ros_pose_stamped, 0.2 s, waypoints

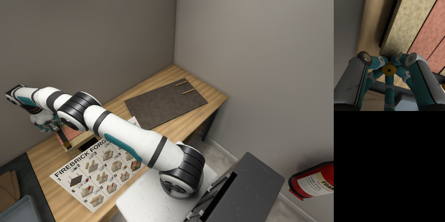R 749 268 179, 0 0 -100, -84 54 0, 20, tips 0 -18 145, 18 -6 146, 11 14 145, -11 15 146, -18 -5 146. Base. Camera -2 137 899, 43 -43 -79, -70 -71 0
pose: {position: {x: 0.7487, y: 0.2678, z: 0.1790}, orientation: {x: 0.479, y: -0.878, z: -0.001, w: 0.001}}
gripper: {position: 0.0205}
thumb: {thumb_x: 0.0000, thumb_y: -0.0185, thumb_z: 0.1452}
index: {index_x: 0.0178, index_y: -0.0060, index_z: 0.1459}
middle: {middle_x: 0.0109, middle_y: 0.0143, middle_z: 0.1454}
ring: {ring_x: -0.0106, ring_y: 0.0150, ring_z: 0.1455}
little: {little_x: -0.0182, little_y: -0.0050, little_z: 0.1456}
base: {forward: 0.0000, left: 0.0000, turn_left: 0.000}

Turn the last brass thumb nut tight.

pose: {position: {x: 0.7490, y: 0.2676, z: 0.1807}, orientation: {x: 0.261, y: -0.965, z: 0.000, w: 0.001}}
gripper: {position: 0.0052}
thumb: {thumb_x: 0.0000, thumb_y: -0.0095, thumb_z: 0.1402}
index: {index_x: 0.0029, index_y: -0.0010, index_z: 0.1369}
middle: {middle_x: 0.0019, middle_y: 0.0044, middle_z: 0.1374}
ring: {ring_x: -0.0026, ring_y: 0.0030, ring_z: 0.1375}
little: {little_x: -0.0042, little_y: -0.0020, little_z: 0.1376}
base: {forward: 0.0000, left: -0.0002, turn_left: 0.000}
